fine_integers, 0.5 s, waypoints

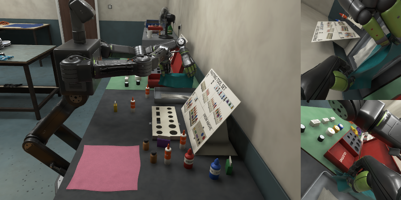R 490 250 140, 16 7 -98, 0 100 7, 3, tips 15 43 122, 21 60 124, 4 61 125, -12 58 121, -28 60 109. L 667 254 140, 35 7 -93, -2 100 7, 0, tips 16 -44 122, 20 -60 125, 4 -59 125, -12 -56 122, -27 -57 109. Base. Camera 367 -1126 620, 2 90 -44, 100 -2 2
49024,24968,14031,59,29795,1054,301,1547,4250,12157,2071,5965,12423,431,6136,12454,-1237,5785,12149,-2755,5969,10948,66697,25394,14000,-57,27809,969,26,1616,-4412,12169,2045,-5996,12456,354,-5880,12494,-1224,-5552,12204,-2738,-5727,10944,0,0,0

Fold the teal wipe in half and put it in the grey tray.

49041,24975,14034,63,29799,1054,2,1622,4633,12029,2057,5591,12303,434,6050,12388,-1237,5788,12124,-2750,5966,10950,66664,25327,14023,-59,27814,962,41,1645,-4909,11977,2097,-5579,12359,379,-5664,12405,-1226,-5591,12206,-2730,-5723,10945,8,4,1
